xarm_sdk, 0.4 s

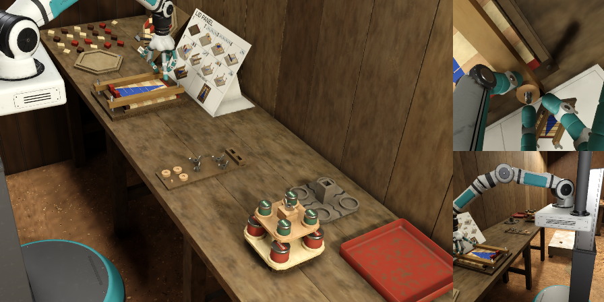R 647 367 876, -1 1 -100, 100 5 -1, 34, tips 0 -25 147, 112 -37 130, 15 20 147, -14 21 146, -110 -35 132. Base. Camera -96 -1494 1827, 41 72 -56, 88 -47 5
arm.set_servo_cartesian([646.7, 366.9, 876.2, -179.5, -0.7, 92.7])
arm.set_gripper_position(181)
arm.move_thumb(0.0, -24.5, 146.9)
arm.move_index(111.6, -36.6, 129.8)
arm.move_middle(14.5, 20.2, 147.0)
arm.move_ring(-14.4, 20.5, 146.4)
arm.move_little(-109.9, -35.4, 132.0)
base.move(0.0, 0.0, 0.0)

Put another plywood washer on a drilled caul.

arm.set_servo_cartesian([633.7, 338.5, 916.7, -179.5, -0.6, 91.2])
arm.set_gripper_position(198)
arm.move_thumb(0.0, -26.0, 145.9)
arm.move_index(111.8, -36.8, 129.4)
arm.move_middle(15.5, 21.2, 146.1)
arm.move_ring(-15.4, 21.5, 146.4)
arm.move_little(-113.0, -36.4, 128.8)
base.move(0.0, -0.2, 0.0)
